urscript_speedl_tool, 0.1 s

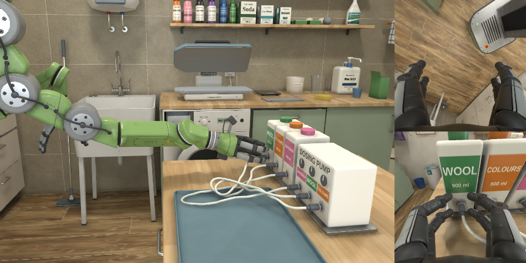R 208 338 1028, 96 25 10, 10 0 -100, 27, tips 19 -22 146, 18 21 146, -18 22 147, -18 -23 147. L -488 365 1179, 0 100 0, -82 0 -58, 126, tips 18 74 147, 18 -74 147, -18 -74 147, -18 74 147. Base. Camera 400, 0 26 97, 100 -1 0

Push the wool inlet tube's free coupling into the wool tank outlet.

speedl(in_tool([0.013, -0.001, -0.022, 0.00, 0.00, 0.00]), a=5) # right
rq_move(199) # right
set_thumb([0.000, 0.000, 0.000]) # right
set_index([0.000, 0.000, 0.000]) # right
set_middle([0.000, -0.010, -0.001]) # right
set_ring([0.000, 0.000, 0.000]) # right
speedl(in_tool([0.002, -0.003, 0.001, 0.00, 0.00, 0.00]), a=5) # left
rq_move(0) # left
set_thumb([0.000, 0.000, 0.000]) # left
set_index([0.000, 0.000, 0.000]) # left
set_middle([0.000, 0.000, 0.000]) # left
set_ring([0.000, 0.000, 0.000]) # left
set_base([0.000, 0.000, 0.00])
